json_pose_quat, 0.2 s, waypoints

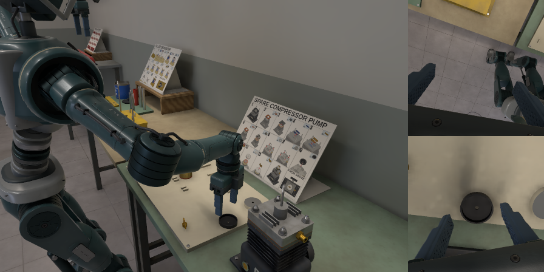R 396 -424 58, -1 0 -100, 97 25 -1, 68. L 283 396 512, 0 0 -100, 0 -100 0, 110. Base. Camera -95 -960 605, 55 73 -40, 80 -60 0
{"right": {"position": [0.396, -0.424, 0.058], "rotation": [0.003, -0.611, -0.791, 0.004], "gripper": 0.068}, "left": {"position": [0.283, 0.396, 0.512], "rotation": [0.000, 1.000, 0.001, 0.001], "gripper": 0.110}, "base": [0.000, 0.000, 0.000]}

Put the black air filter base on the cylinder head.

{"right": {"position": [0.397, -0.431, 0.046], "rotation": [0.001, -0.612, -0.791, 0.003]}, "left": {"position": [0.283, 0.395, 0.512]}, "base": [0.000, 0.000, 0.001]}
